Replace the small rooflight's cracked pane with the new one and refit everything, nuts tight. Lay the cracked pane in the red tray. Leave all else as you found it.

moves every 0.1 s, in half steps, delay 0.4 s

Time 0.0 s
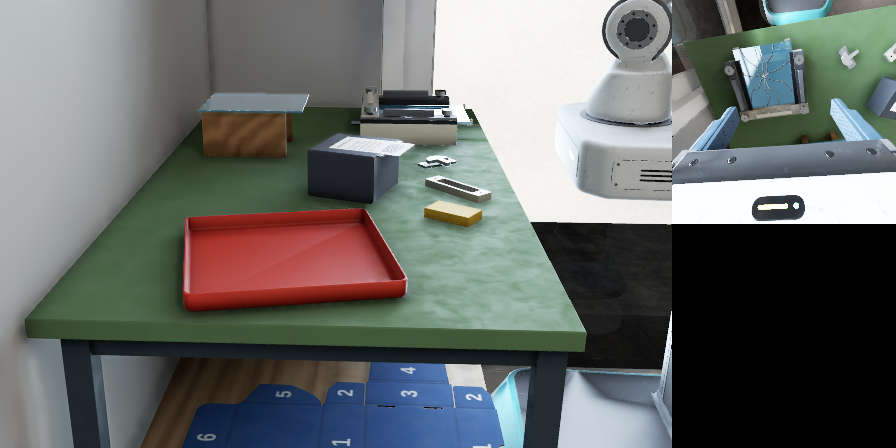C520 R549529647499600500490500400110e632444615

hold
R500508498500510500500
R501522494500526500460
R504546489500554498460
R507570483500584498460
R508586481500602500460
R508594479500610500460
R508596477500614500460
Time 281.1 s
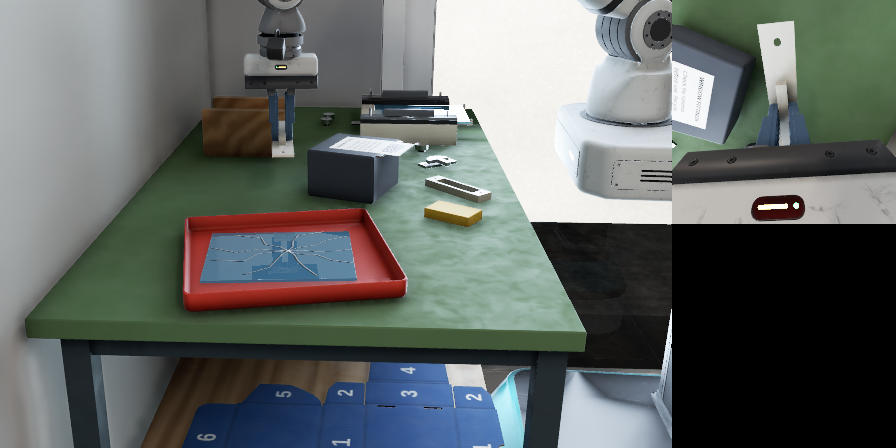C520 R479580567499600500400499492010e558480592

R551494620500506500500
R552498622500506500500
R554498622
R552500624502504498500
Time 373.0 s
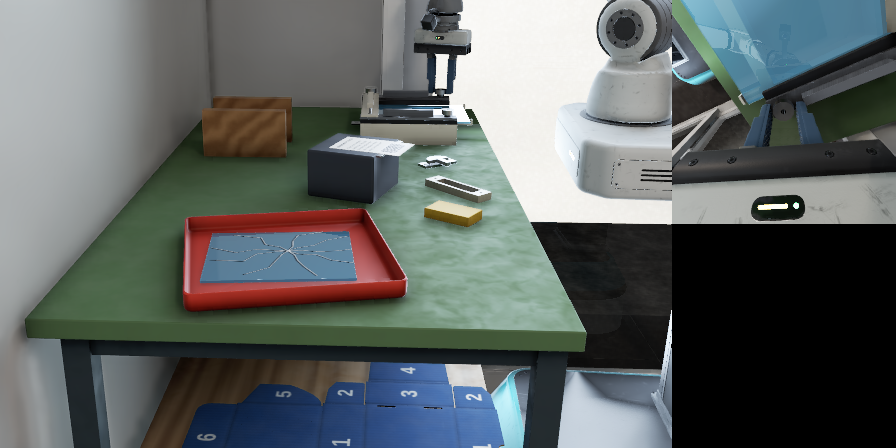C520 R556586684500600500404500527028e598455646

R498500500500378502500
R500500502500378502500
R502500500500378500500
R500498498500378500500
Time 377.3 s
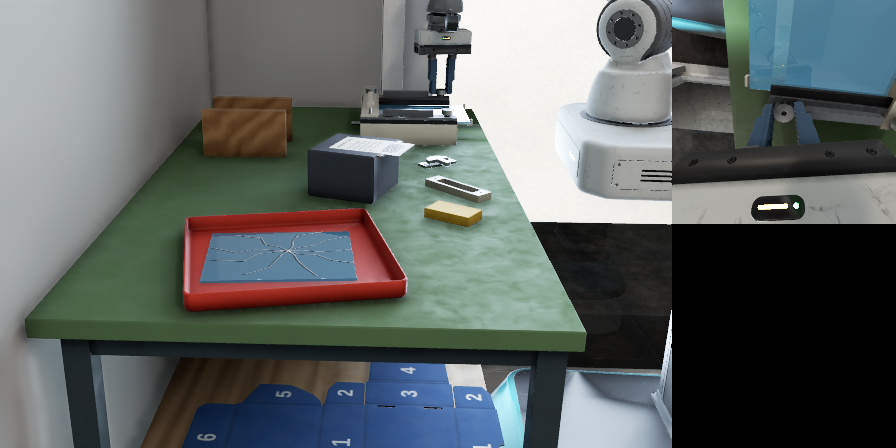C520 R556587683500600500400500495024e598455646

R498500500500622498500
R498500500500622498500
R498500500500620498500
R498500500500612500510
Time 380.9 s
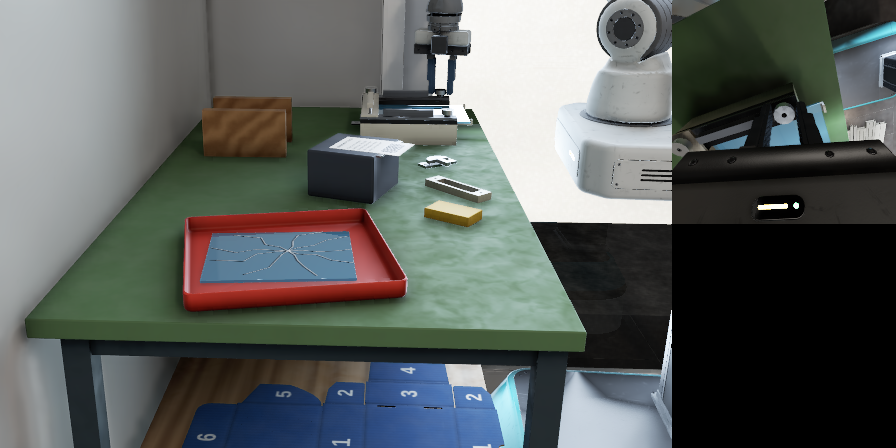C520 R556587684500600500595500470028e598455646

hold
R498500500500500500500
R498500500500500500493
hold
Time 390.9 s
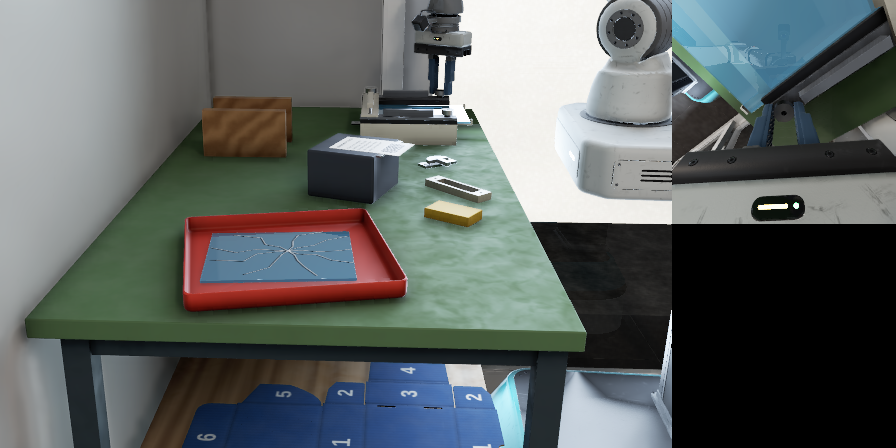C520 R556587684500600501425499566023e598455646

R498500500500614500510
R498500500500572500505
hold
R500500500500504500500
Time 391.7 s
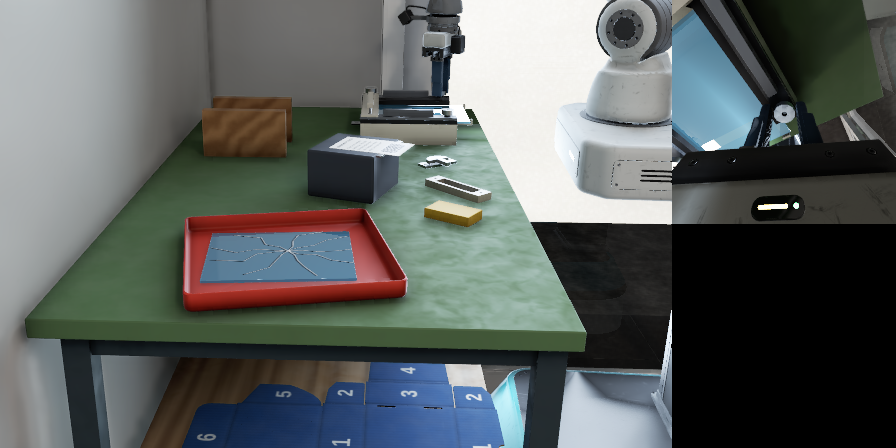C520 R555587683500600500545500589028e598455646

R500500500498382500500
R500500500500382500500
R500500500500382502500
R500500498498382502500
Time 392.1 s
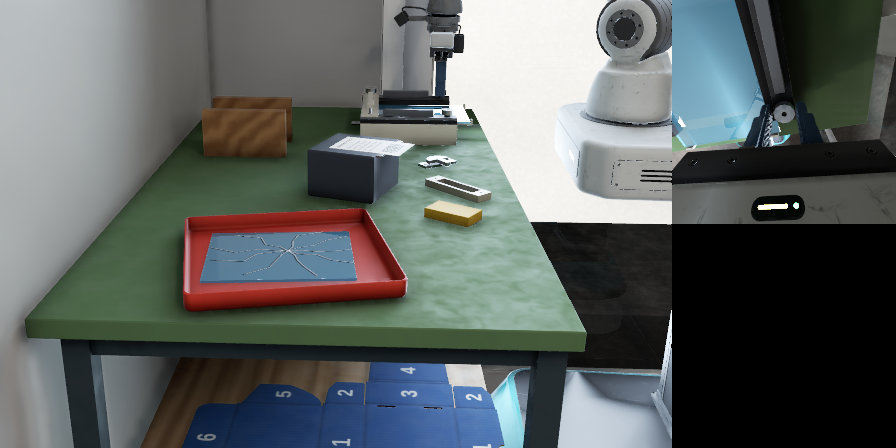C520 R555587683500600500503500600028e597455646

R502500500498382500500
R500500500500382500500
R497500493500382502500
R498500498500382502500
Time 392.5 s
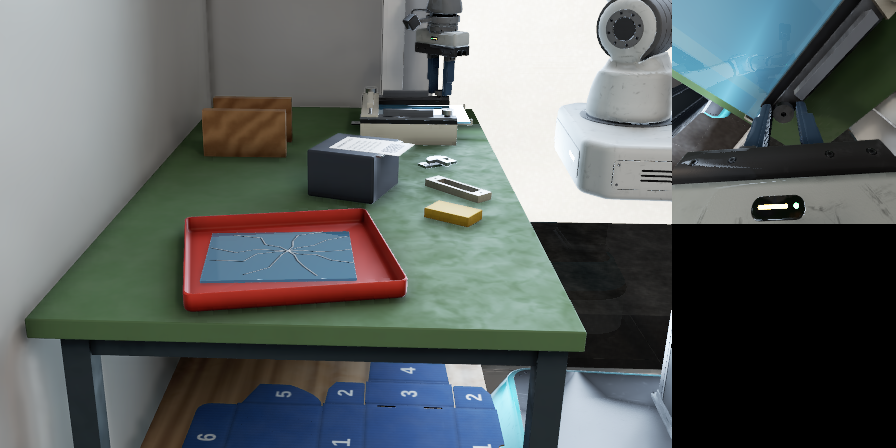C520 R555587683500600500434500575028e597455646

R502500502498382500500
R498500498500382500500
R498500500500382500500
R500498500500382500500
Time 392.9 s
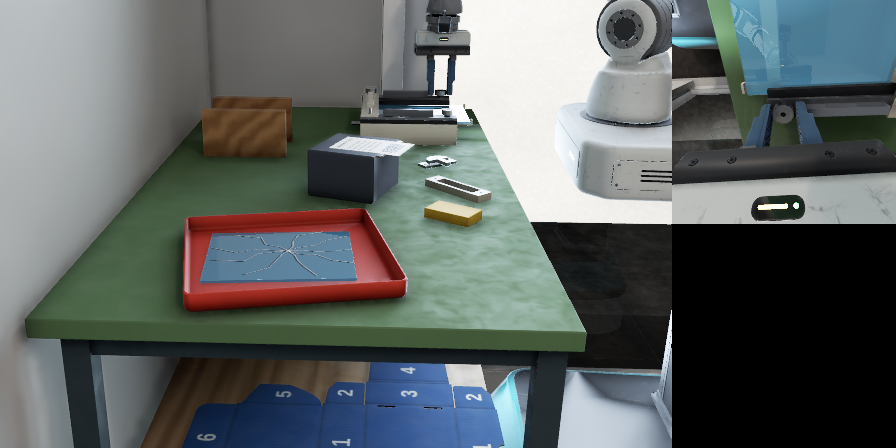C520 R555587683500600500400500500028e597455646

R500498500498382500500
R500500500498382500500
R500500500500382502500
R500500500500382502500
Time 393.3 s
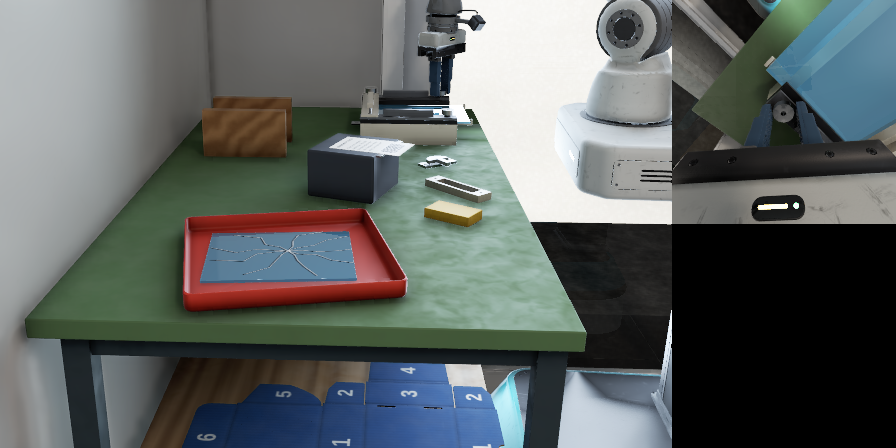C520 R555587684500600500443500418028e597455646

R502500500500390500489
R500500500500430500500
R500500500500472500500
hold
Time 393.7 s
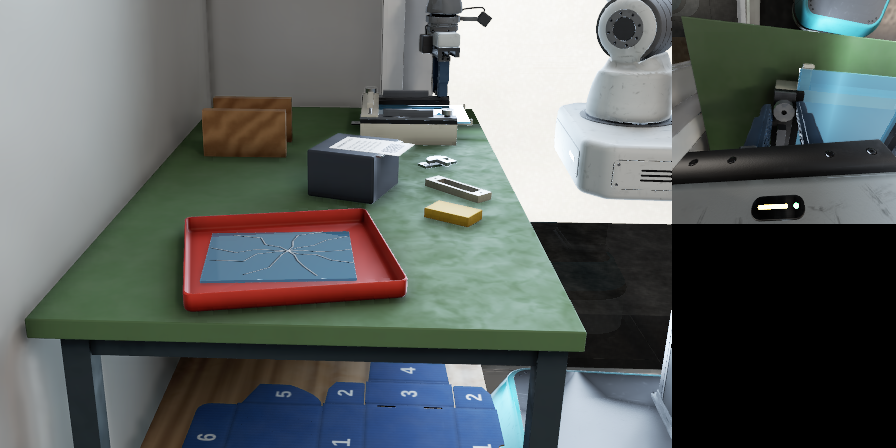C520 R555587683500600500525500403028e597455646

hold
R500500500500502500494
hold
R500500500500500500500
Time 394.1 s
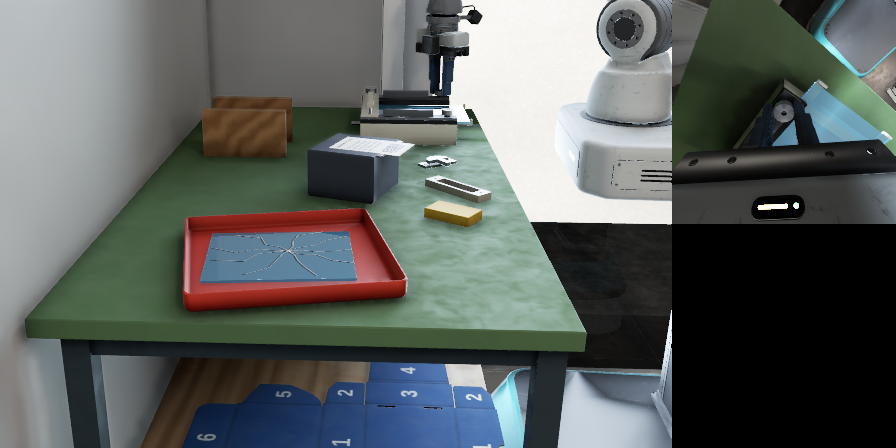C520 R556587683500600500563500423023e597455646

hold
R500500500500508500500
R500500500500548500500
R500500500500590500500
R500500500500612500500
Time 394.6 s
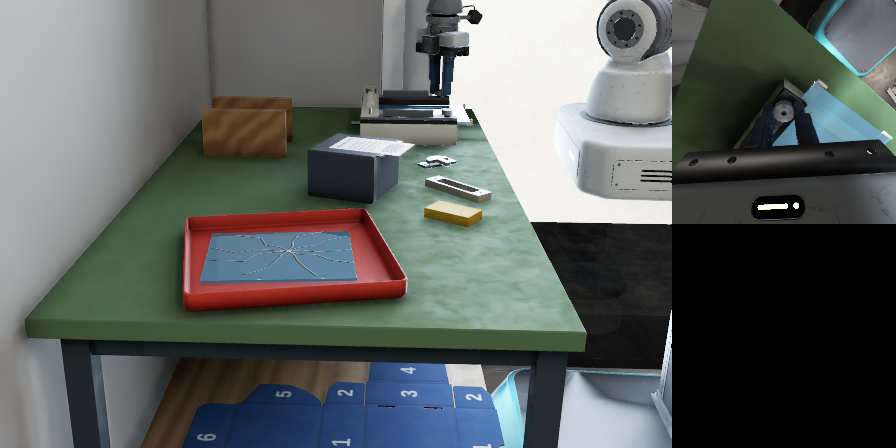C520 R556587683500600500563500422023e597455646

R500500500500618500500
R500500500500618498500
R500500500500618498500
R500500500500618498500
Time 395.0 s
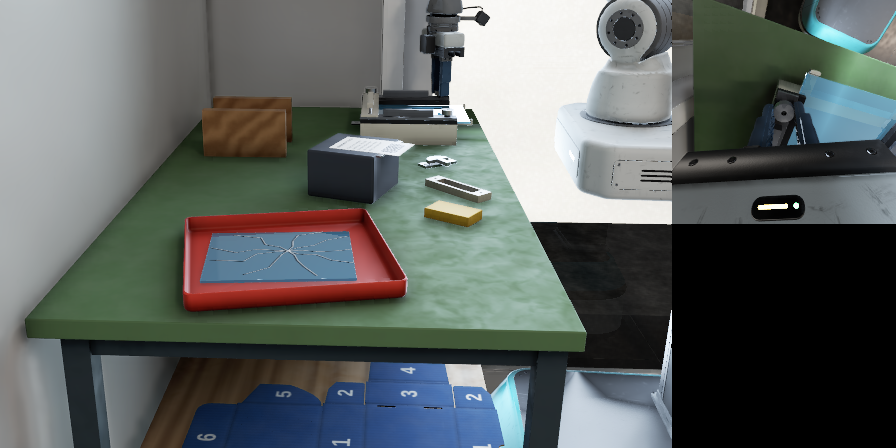C520 R556587683500600500524500403023e598455646

R500500500502618498500
R500500500502618498500
R500500500500618498500
R500500498500618498500
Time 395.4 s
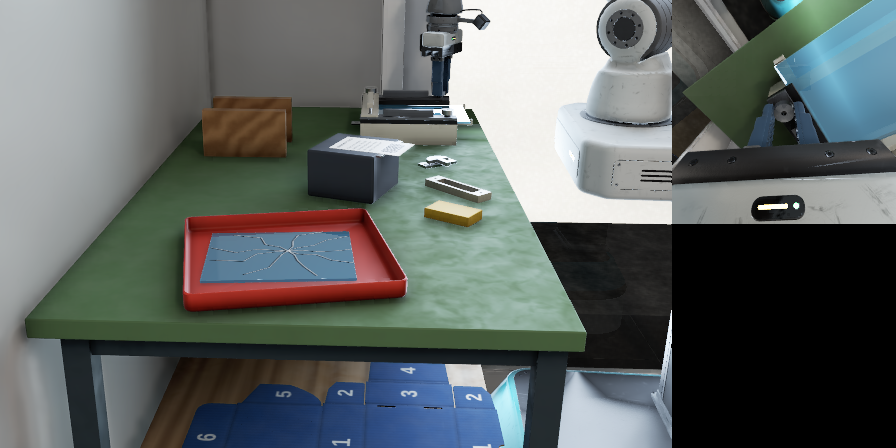C520 R556587684500600499442499418023e598455646

R498500498500616498500
R498500498500616498500
R498500498498618498500
R498500500498618500500
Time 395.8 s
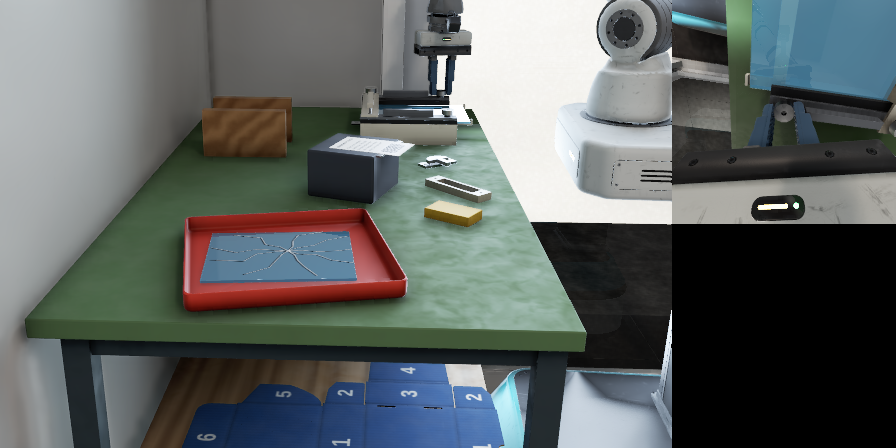C520 R556587684499600500400499491023e598455646

R500500500500500500500
hold
hold
hold
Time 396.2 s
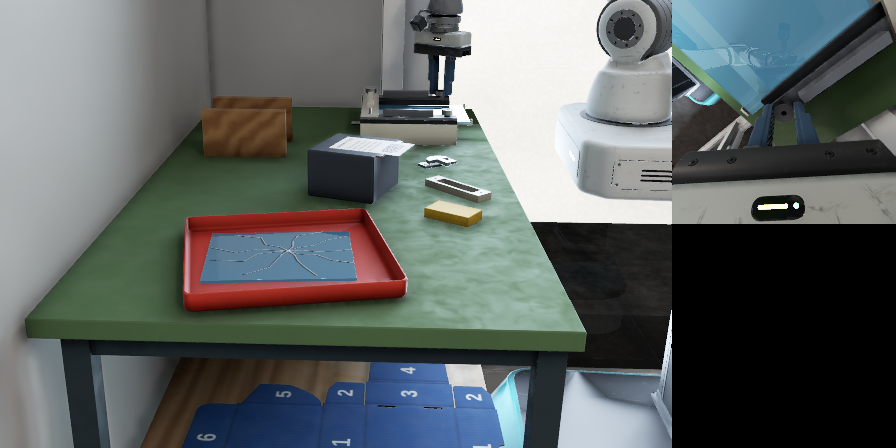C520 R556587684500600501420499560022e598455646

hold
R500500500500504500500
R500500500500530500500
R500500500498556500500
R500500500498546500500
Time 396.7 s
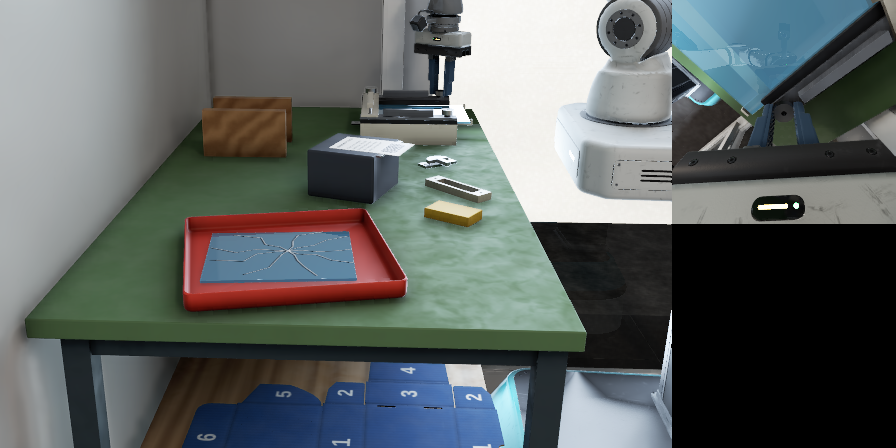C520 R556587684500600501421499561022e598455646

hold
hold
hold
R500500500500504500510
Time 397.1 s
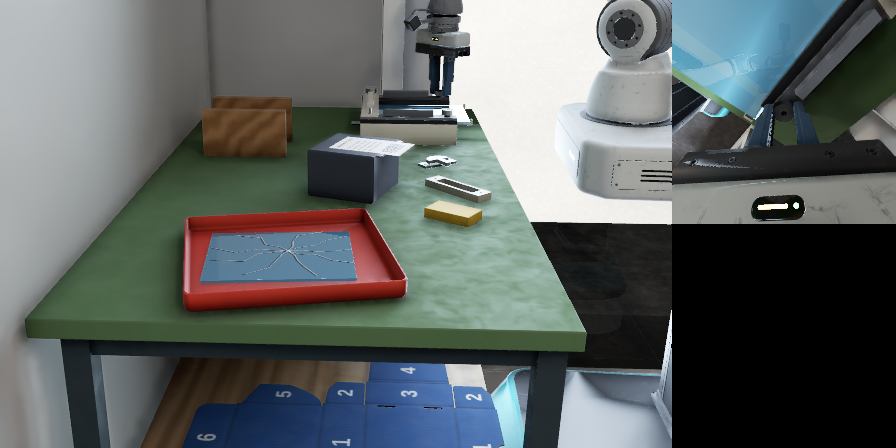C520 R556587684500600500436500577022e598455646

R500500500500504500506
hold
hold
hold
hold
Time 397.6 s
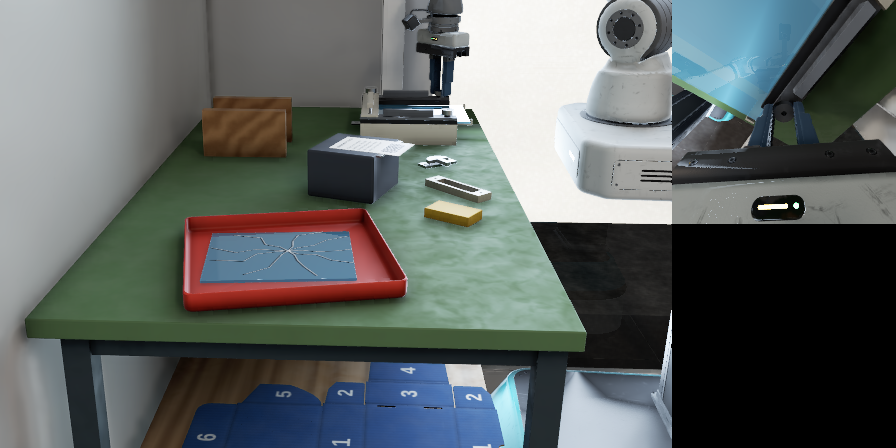C520 R556587684500600500439500579022e598455646

R500490500500502500500
R500480498
R497466493500494498500
R490460486500480498507
R479468472498454500500
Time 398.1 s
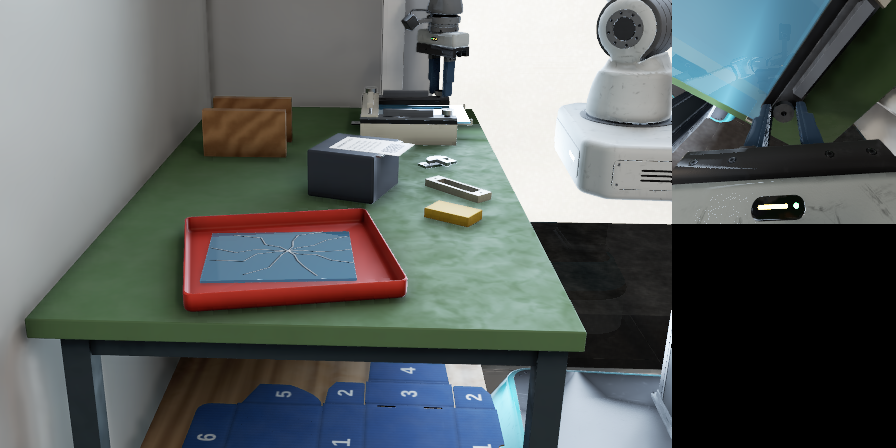C520 R556587684500600500440500580028e598455646

R470480456498428500500
R462492444498410500500
R457500437500400502500
R455502435498396502500
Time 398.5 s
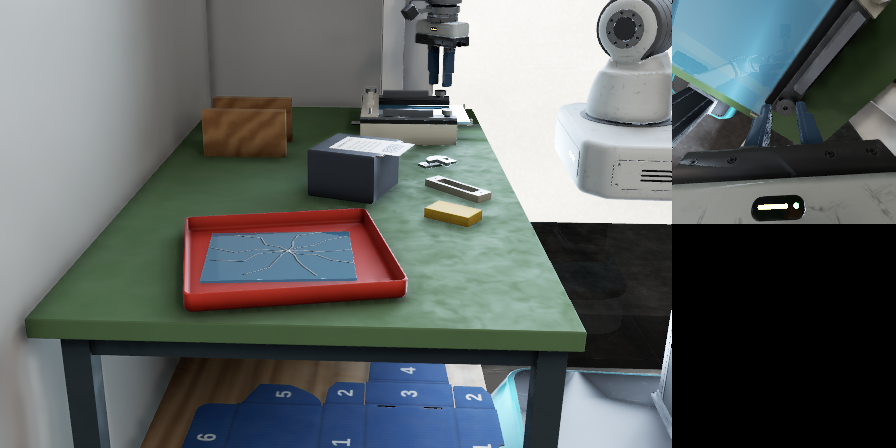C520 R555581682501600500436500576028e600453642

R455502435498394500500
R455502435498394500500
R456502433498396502500
R458502433498396502500
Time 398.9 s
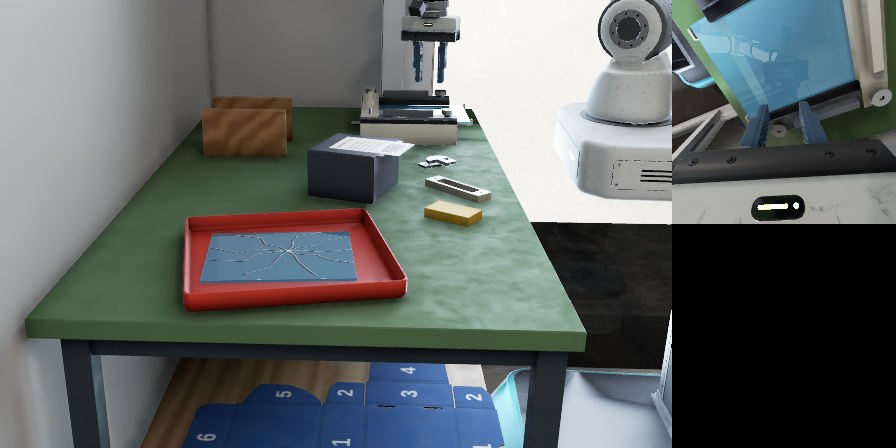C520 R548579673501600500406501535035e599452637

R457502435498394502500
R455502435498394500500
R455500435498396500500
R455500435498396502500
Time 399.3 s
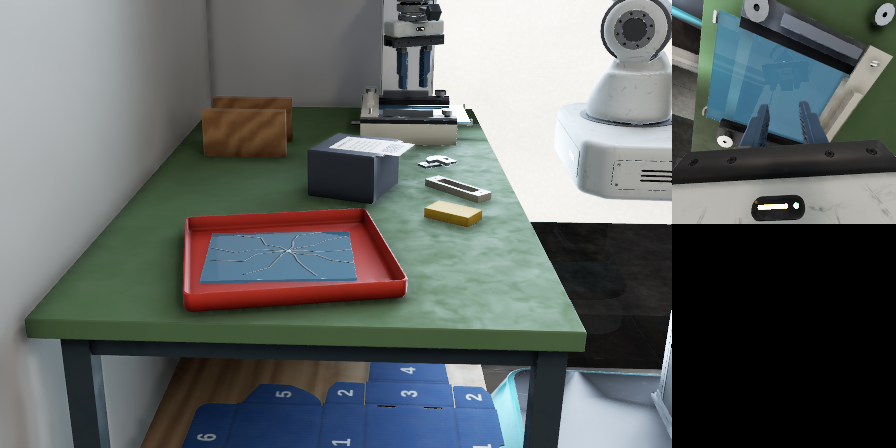C520 R538579657501600500413501451035e594452631

R455502435498396502500
R457504435498396500500
R459504437500398500500
R465514447500414502500
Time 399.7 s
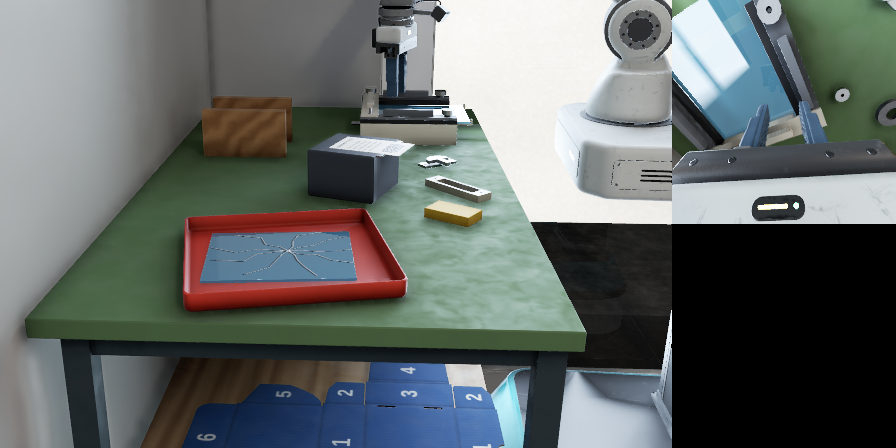C520 R528579643501600500472500404035e589454626

R473526460498436502500
R486542479498464500500
R494550491500484500500
R500542498
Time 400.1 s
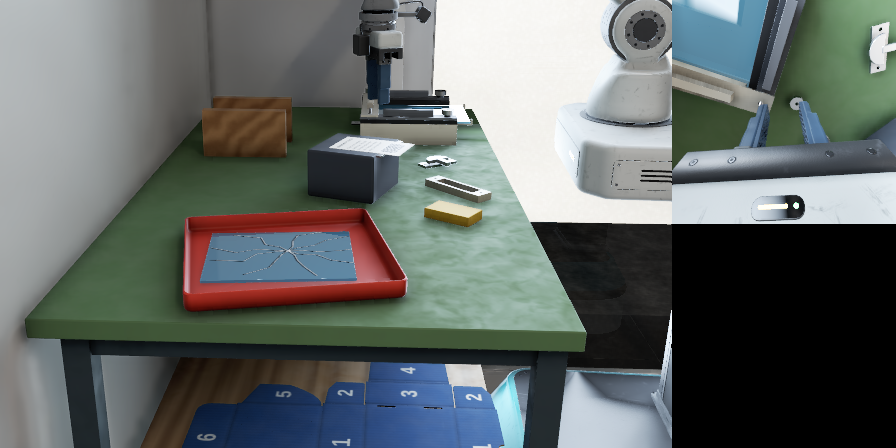C520 R519580629501600500546500411035e584456621

R500528500
R500512500
R500504500
hold
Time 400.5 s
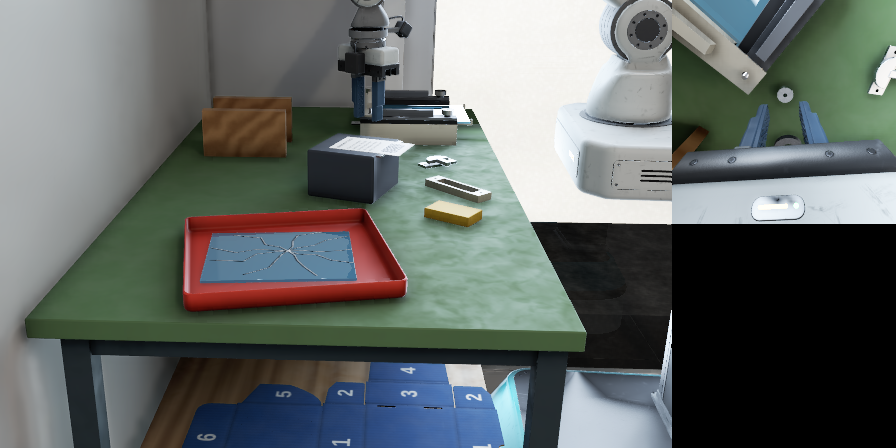C520 R515588624501600500571500430035e576460619

hold
R502508500
R502518500
R502532500
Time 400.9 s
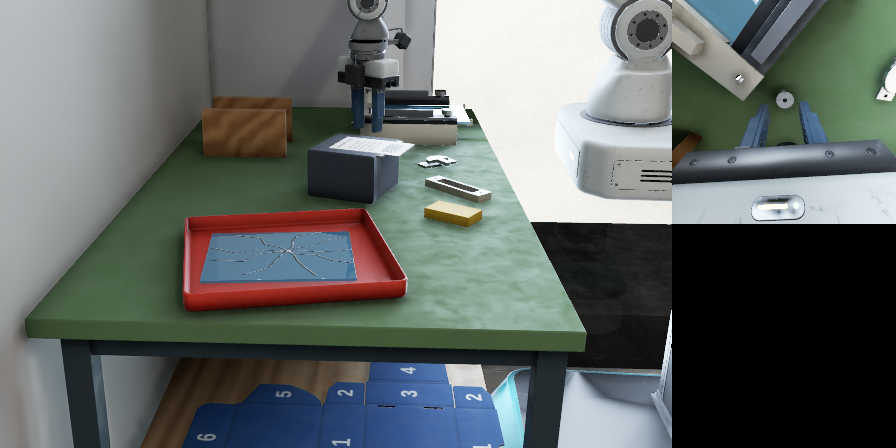C520 R515592624500600500571500430035e574462619

R500538500
R502532500
R500520500
hold
R500502498
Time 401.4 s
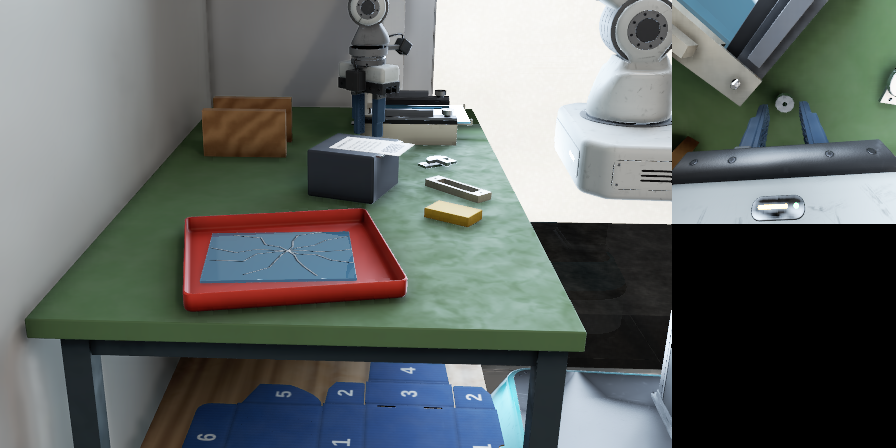C520 R515596624500600500571500430035e572464619

R500500500498500502482
hold
R500500500500500500500
hold
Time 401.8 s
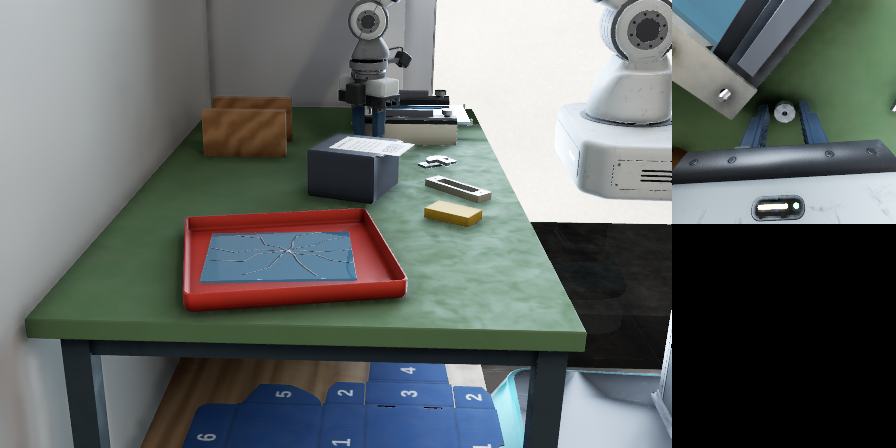C520 R515601624501600500571500430035e568466620

hold
hold
hold
R502498500500500500494
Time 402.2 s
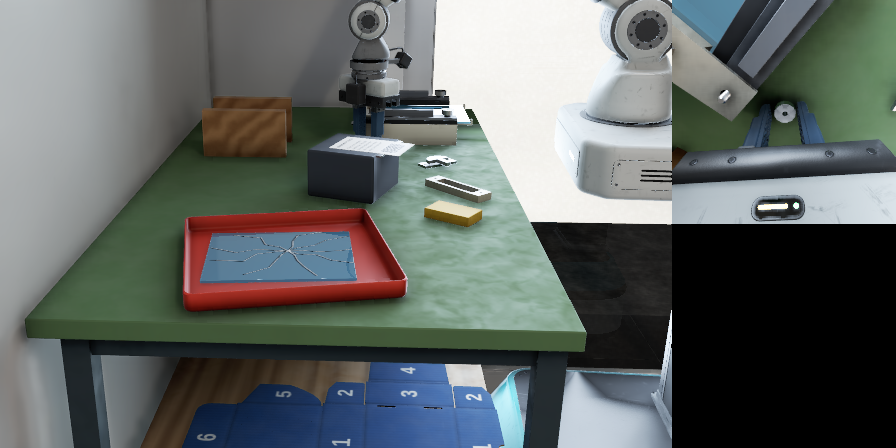C520 R515601624500600499571500430025e568466620

hold
hold
R500500500
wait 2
R500490500500484500500
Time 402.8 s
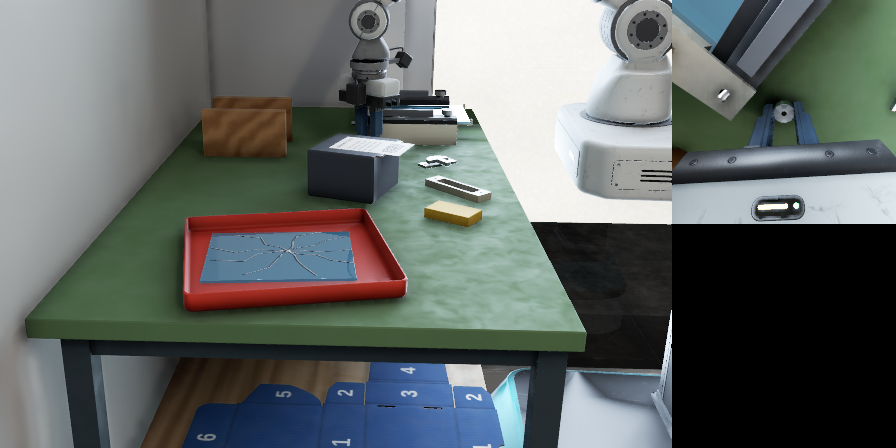C520 R516601624500600500571500430022e569466620

R500478500500464500500
R500454502500434500500
R499434504500410500500
R500418512498396500500
R503416525498390500500
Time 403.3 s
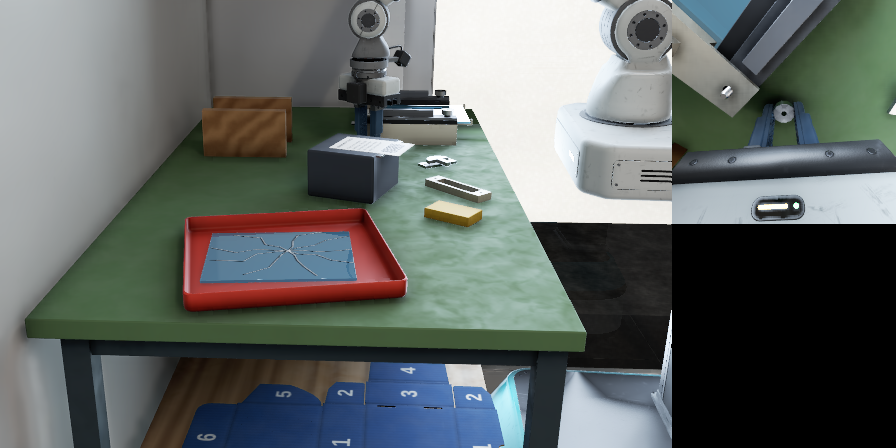C520 R516600624500600500574500433022e569466620

R505436550498386500500
R506466566500386502500
R505498560500390502500
R503516539500398500500
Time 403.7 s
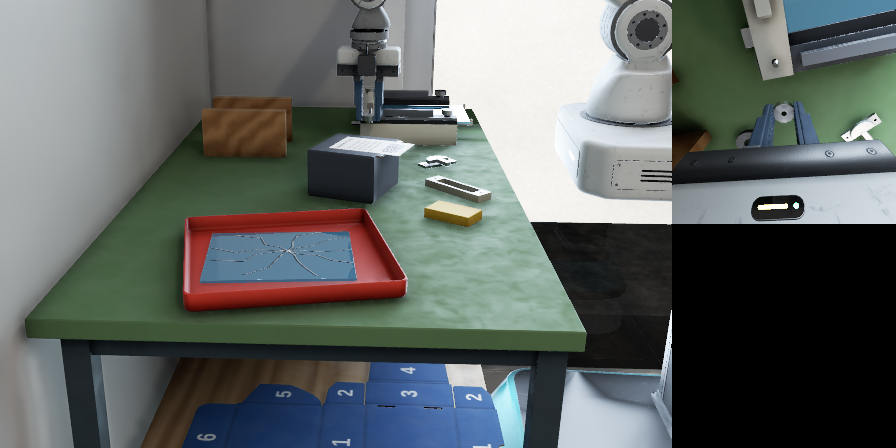C520 R516585625500600500600500496022e577460620

R503520519500420500500
R499516506500446500500
R500508500500474500500
hold
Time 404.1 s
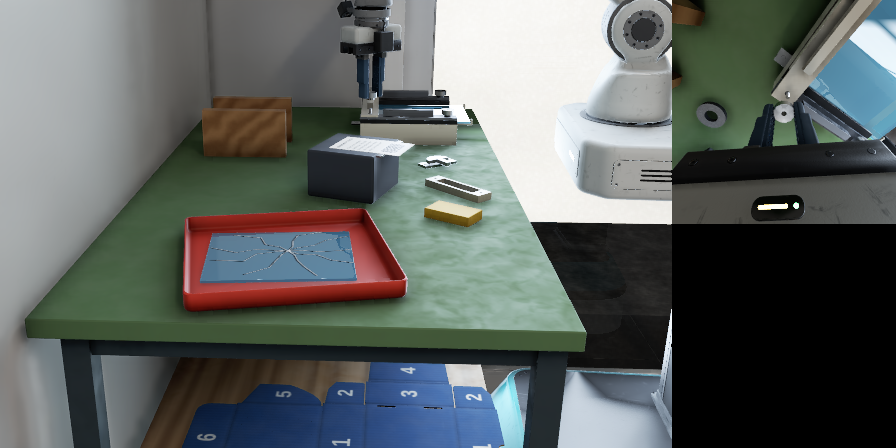C520 R517580637500600499572501569022e583457624

hold
R502500500500500500500
hold
R500502500
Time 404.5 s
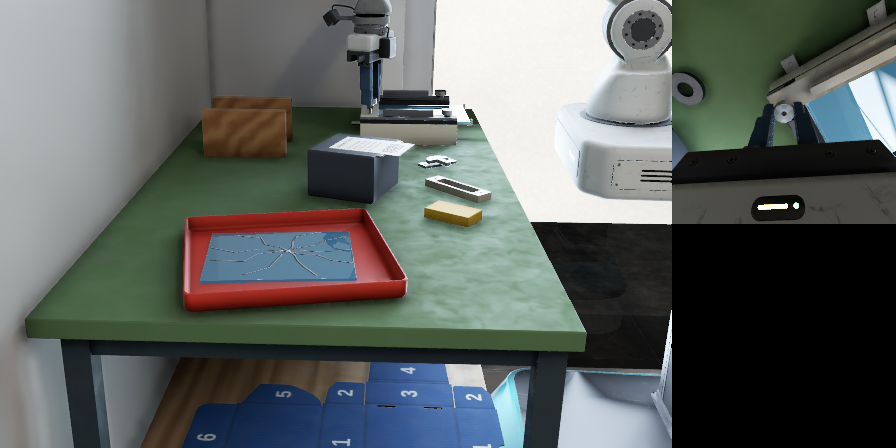C520 R517582638500600500545500589022e581458625

R500504498
R502508498
R502510498
R500512500
R500512500
R500510500
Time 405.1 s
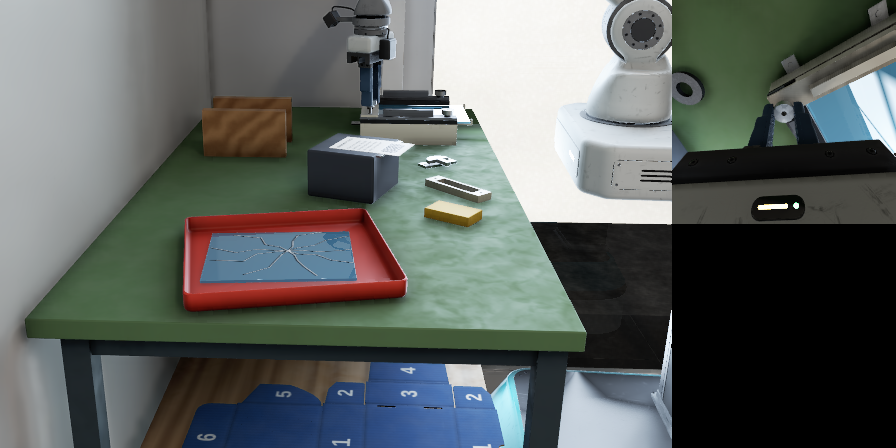C520 R517583638500600500545500589022e580459625

R500498500
hold
hold
hold
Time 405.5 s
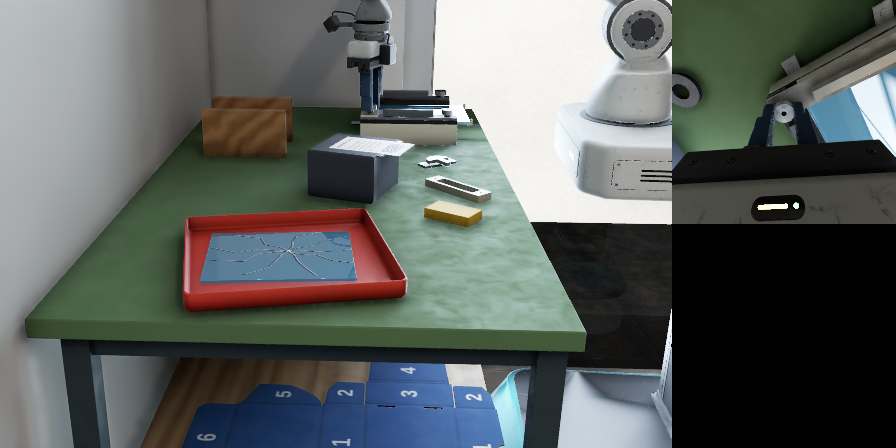C520 R517585638500600500545500589022e579459626

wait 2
R502500500500548500500
R502500500500598500500
R502500500500620498500
R502500500500622498500
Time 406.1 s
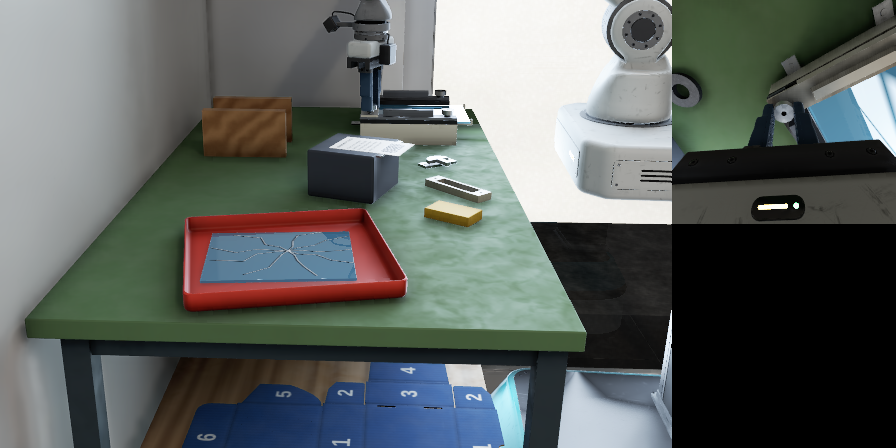C520 R517585638500600500545500589022e579459626

R502500500502622498500
R502500500502622498500
R502500500500620498500
R502500500500620498500
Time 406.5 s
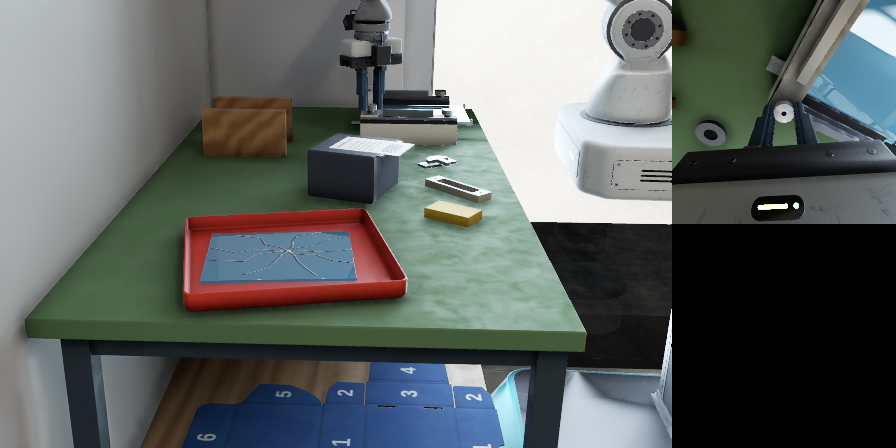C520 R517585638500600499586500552022e579459626

R502500500500622498500
R502500500500622498500
R502500500501622496500
R502500500501622496500
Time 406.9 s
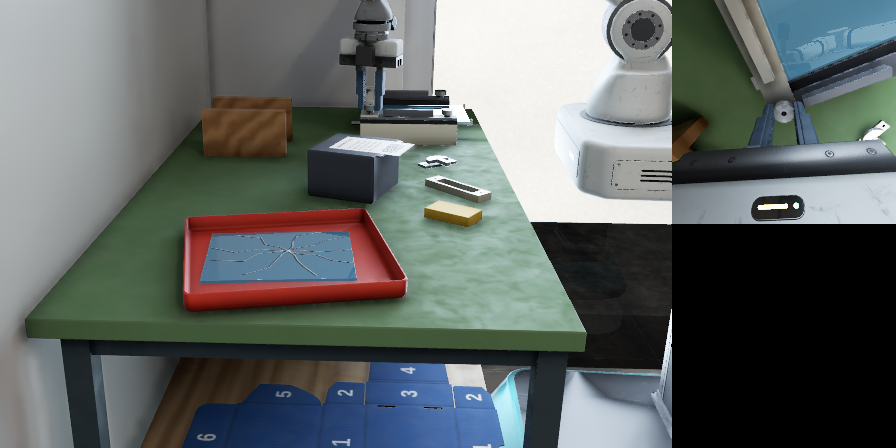C520 R517585638499600499590501456022e579459626

R502500500500622498500
R502500500500622498500
R502500500500622498500
R502500500500622498500
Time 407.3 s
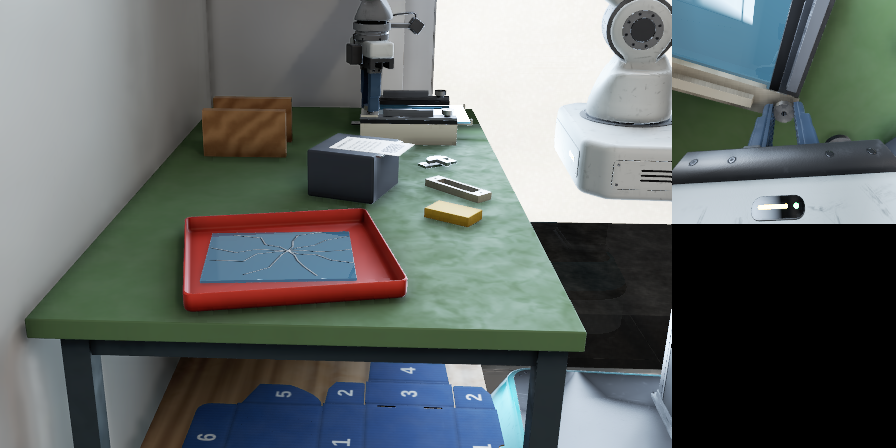C520 R517585638499600500523500403022e579459626

R502500500500622498500
R502500500500620498500
R502500500500620498500
R502500500500622498500
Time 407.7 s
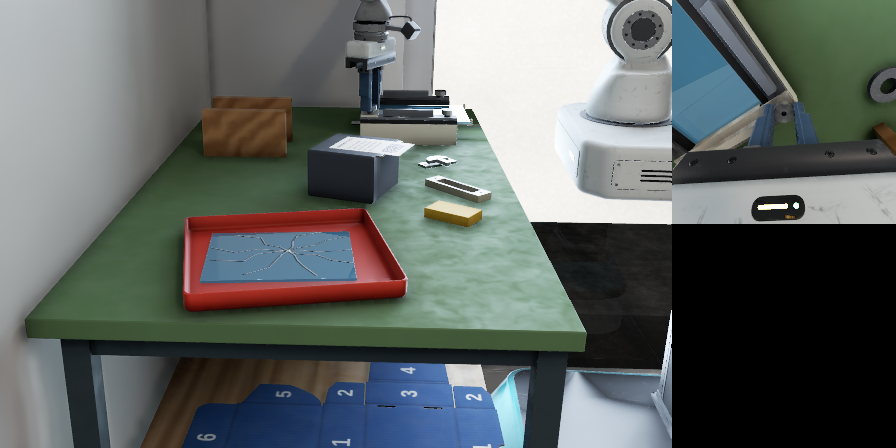C520 R517586638499600500439500421022e579459626

R502500500500622498500
R502500500500622498500
R502500500500622498500
R502500500500622498500
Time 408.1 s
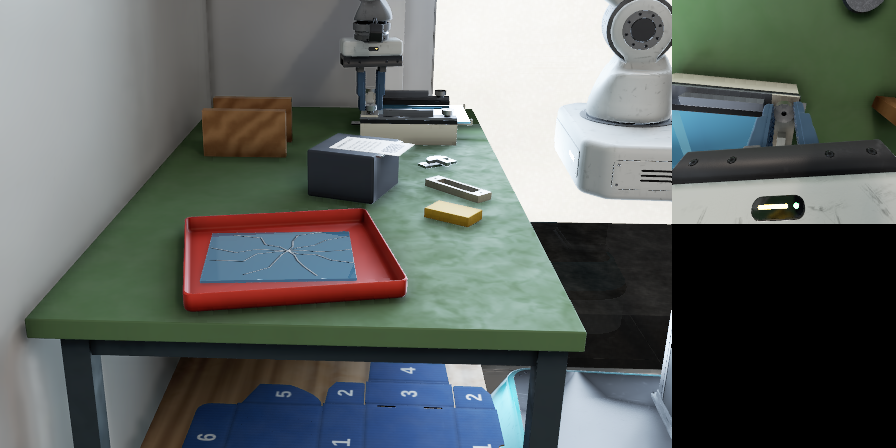C520 R517586638499600500400499497022e579459626

R502500500500622498500
R502500500500614498510
R502500500500572498506
R502500500500528500500
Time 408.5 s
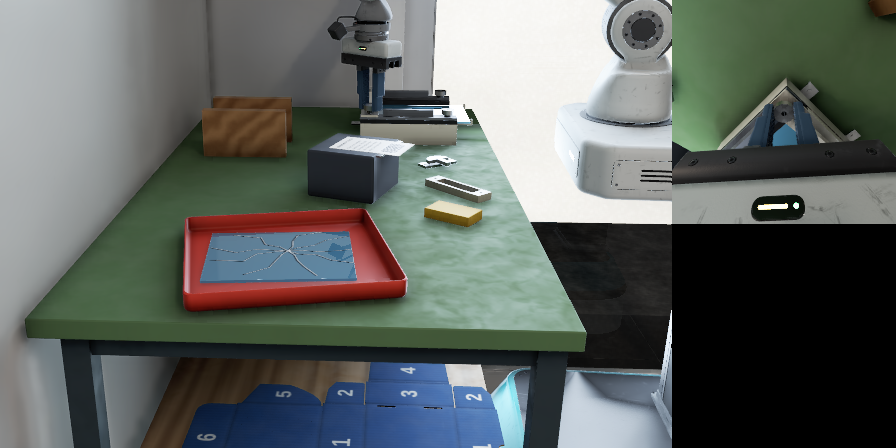C520 R517586638500600500434500575022e579459626

hold
R500498500500492500500
R500498500500450500500
R498498500500406500500
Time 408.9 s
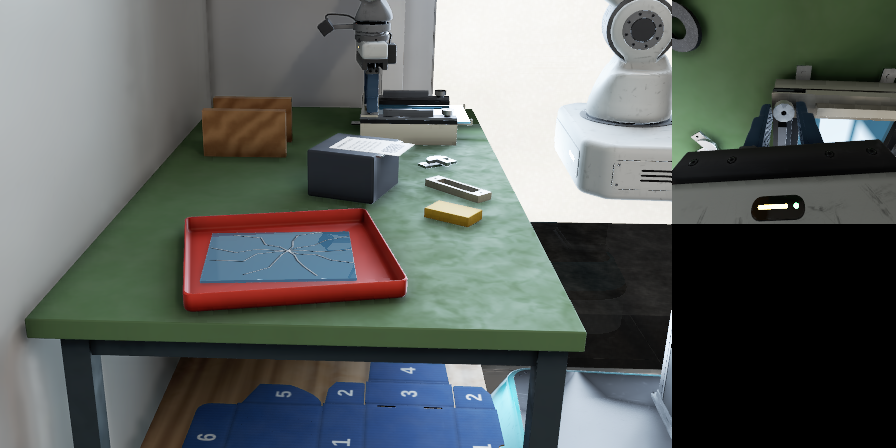C520 R517586638500600500493500600028e579459626

R500500500498384500500
R500500500498378500500
R500500500500378500500
R500500500500378500500
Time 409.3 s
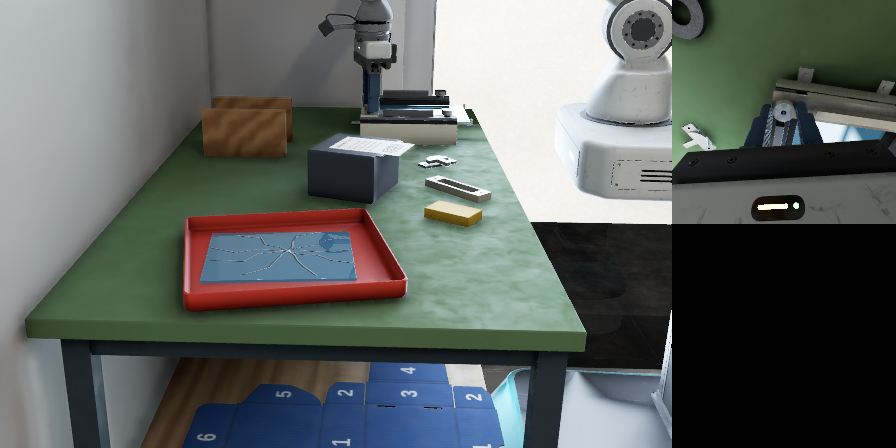C520 R517586638500600500480500598028e579459626

R501500504500378500500
R502504511500376500500
R500502502500376500500
R500502500500378502500
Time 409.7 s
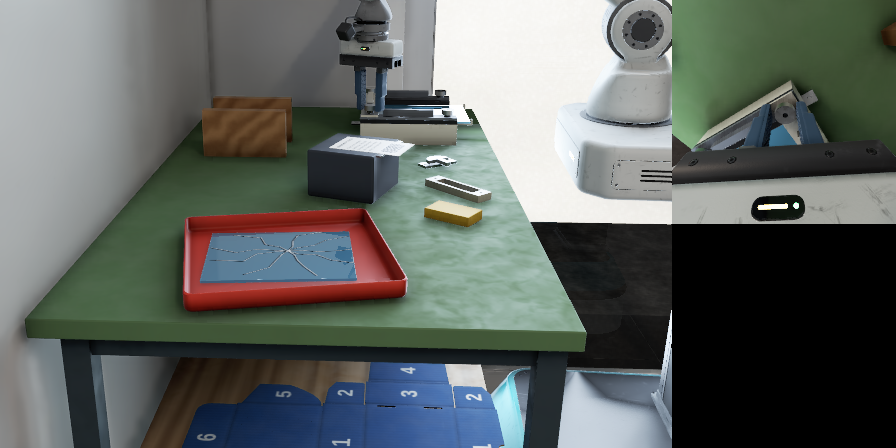C520 R517586637500600500408500539029e579459626

R500502502500378502500
R500502502500378500500
R500500500500378500500
R500500500498378500500
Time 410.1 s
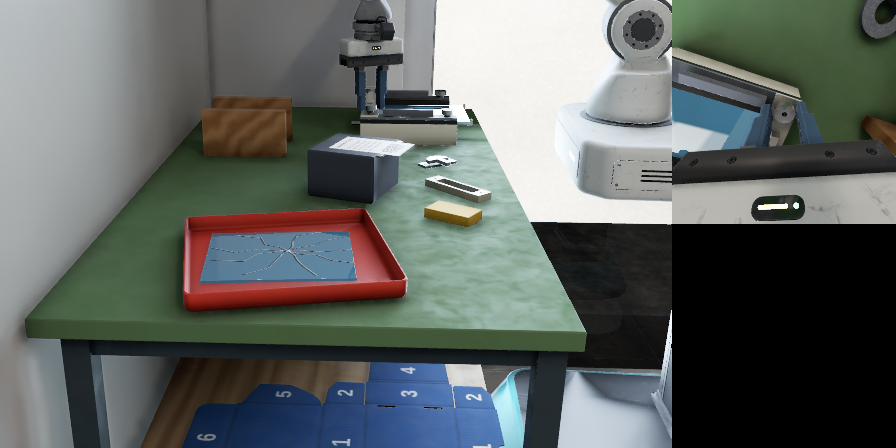C520 R517585638500600500407500463028e579459626

R500500500498378500500
R500498500500378500500
R500498500500378502500
R500500500500378502500
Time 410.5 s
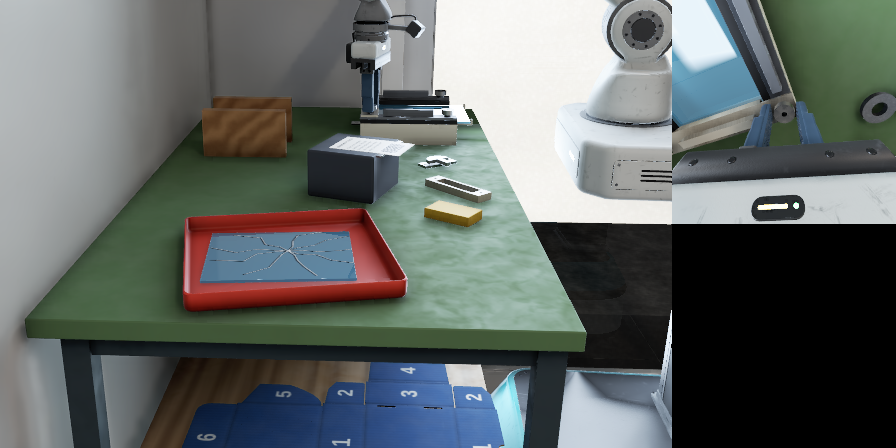C520 R517586638500600500481500402028e579459626

R500500500500378500500
R500500500500378500500
R502500502500378500500
R506500503498378500500
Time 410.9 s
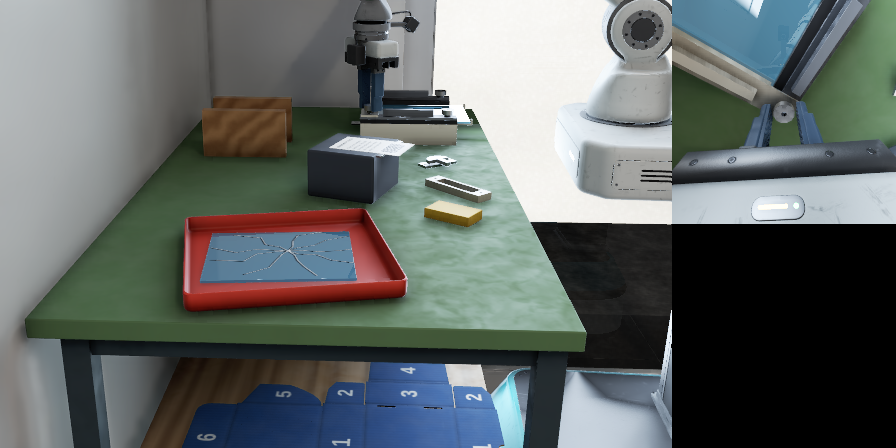C520 R517585638500600500564500423028e579459626

R502498500500378500500
R504500503500378500500
R503498505500376500500
R500500512502382500490
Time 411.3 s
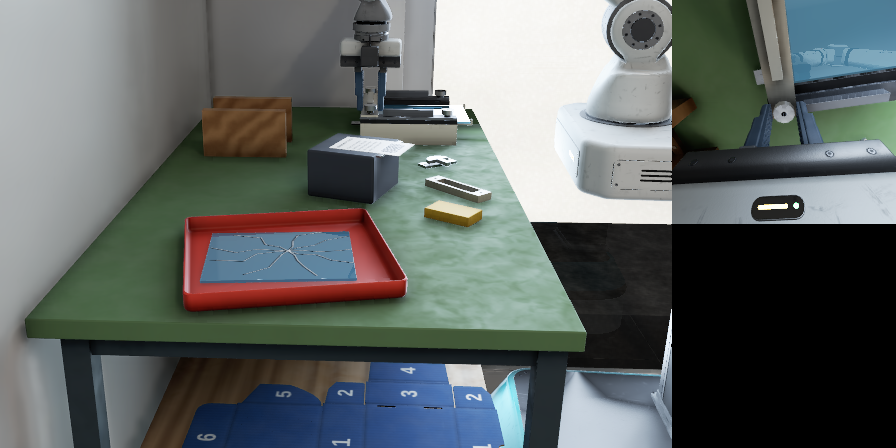C520 R517586638500600500599500490028e579459626

R495500513502422500500
R500500502500468498500
R502498500
hold
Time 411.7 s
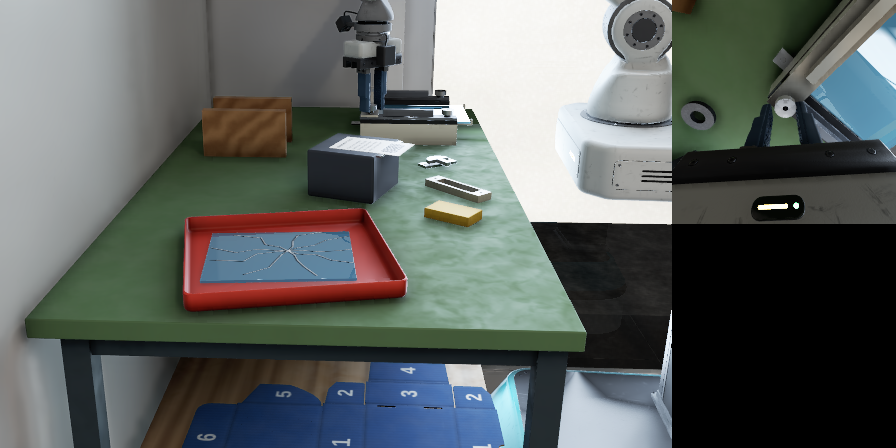C520 R518586637500600499573501569027e579459625

R502498500502500500493
R502498500502500498504
hold
hold
